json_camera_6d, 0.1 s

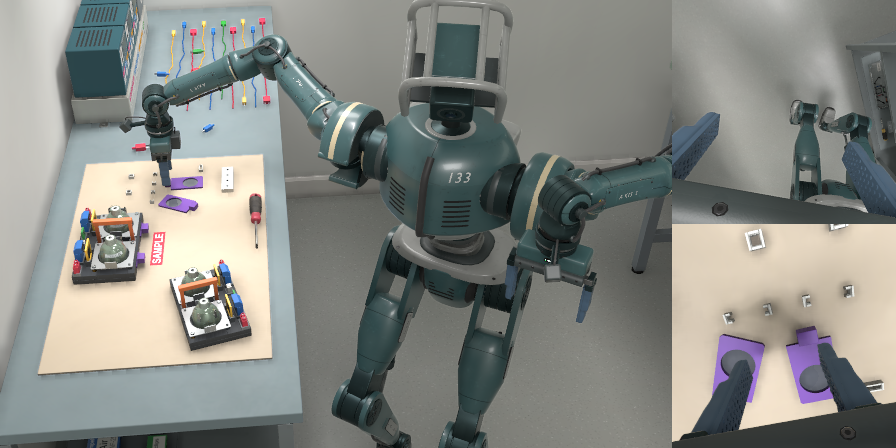R -424 -128 2250, 1 79 61, -10 -61 79, 60. L 346 129 1483, 1 79 61, -88 -29 38, 110. Base. Camera 1339, -1 -79 -61
{"right": {"position": [-0.424, -0.128, 2.250], "rotation": [-0.995, 0.070, -0.069, -0.097, -0.605, 0.790], "gripper": 0.060}, "left": {"position": [0.346, 0.129, 1.483], "rotation": [-0.478, 0.541, -0.692, -0.878, -0.289, 0.381], "gripper": 0.110}, "base": [0.000, 0.000, 0.000]}

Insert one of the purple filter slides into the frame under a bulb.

{"right": {"position": [-0.432, -0.127, 2.277], "rotation": [-0.995, 0.069, -0.074, -0.101, -0.610, 0.786], "gripper": 0.060}, "left": {"position": [0.346, 0.129, 1.483], "rotation": [-0.478, 0.542, -0.691, -0.878, -0.288, 0.381], "gripper": 0.110}, "base": [0.000, 0.000, 0.000]}
